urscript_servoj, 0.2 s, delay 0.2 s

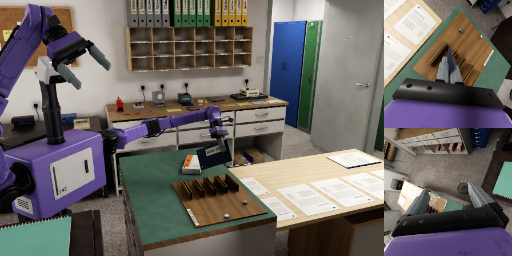R joints 149 24 107 64 42 141 14, 420 -129 676, 73 13 -67, -19 -90 -38, 94. L joints 71 87 124 60 81 102 -69, 486 652 198, 49 -32 -81, -25 -94 22, 6. Torso joints 744. Base. Camera 1065 -738 782, -46 84 -30, 88 48 -1
servoj([2.6071, 0.4153, 1.8699, 1.1161, 0.7335, 2.4582, 0.2404]) # right
rq_move(0) # right
servoj([1.2324, 1.5223, 2.1639, 1.0399, 1.4147, 1.7778, -1.2103]) # left
rq_move(237) # left
set_torso([0.744])
set_base([0.000, 0.000, 0.0000])

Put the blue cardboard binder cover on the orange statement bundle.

servoj([2.6057, 0.4163, 1.8710, 1.1176, 0.7331, 2.4569, 0.2421]) # right
servoj([1.2509, 1.8908, 1.8256, 1.2000, 2.1995, 1.3557, -1.0299]) # left
rq_move(255) # left
